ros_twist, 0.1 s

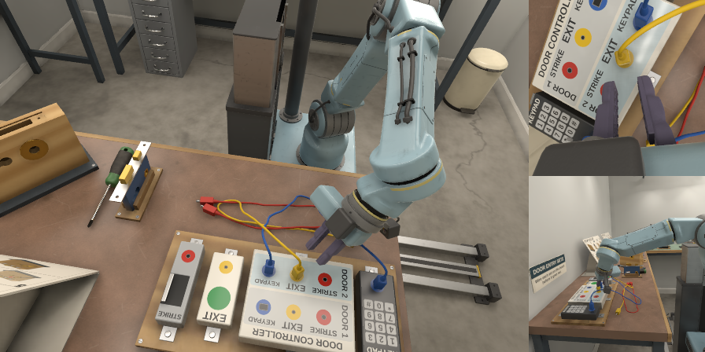R 20 -539 104, -43 -37 -82, -60 80 -4, 20. Base. Camera -69 -793 598, -4 63 -78, 99 14 6

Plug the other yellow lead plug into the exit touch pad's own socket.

twist: {linear: {x: 0.030, y: 0.039, z: 0.047}, angular: {x: 0.12, y: -0.65, z: -0.32}}
gripper: {position: 0.020}
cmd_vel: {linear: {x: 0.000, y: 0.000}, angular: {z: 0.00}}
